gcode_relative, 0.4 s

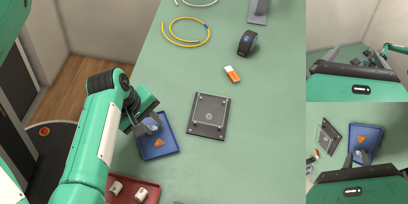R 456 -68 848, 41 19 -89, -64 -63 -43, 27. L 514 357 1201, 52 -85 -7, -83 -52 18, 110. Camera 539 -558 1602, -10 60 -80, 99 14 -2

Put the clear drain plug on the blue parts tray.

T1 G91 G1 X-6.1 Y-2.0 Z26.5 A0.0 B0.0 C0.0 S29.8
